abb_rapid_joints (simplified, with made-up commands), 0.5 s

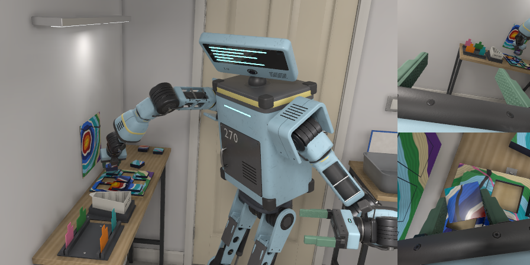R joints 113 -17 142 89 2 26 98, 462 -475 83, -7 -64 -76, -99 11 0, 54. L joints -24 27 68 111 128 -83 117, 230 506 258, 77 -63 -7, -63 -78 5, 110. Torso joints 507. Base. Camera 919 1077 782, -49 -82 -31, -87 50 5
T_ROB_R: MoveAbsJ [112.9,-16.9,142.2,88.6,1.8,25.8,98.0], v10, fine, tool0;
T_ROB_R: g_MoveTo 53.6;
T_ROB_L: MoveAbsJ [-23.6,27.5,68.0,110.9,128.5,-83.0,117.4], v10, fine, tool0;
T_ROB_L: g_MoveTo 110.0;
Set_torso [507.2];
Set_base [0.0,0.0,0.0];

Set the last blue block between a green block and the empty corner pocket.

T_ROB_R: MoveAbsJ [107.0,-14.1,139.0,70.5,9.3,51.2,110.0], v150, fine, tool0;
T_ROB_R: g_MoveTo 43.6;
Set_base [0.0,0.2,0.0];
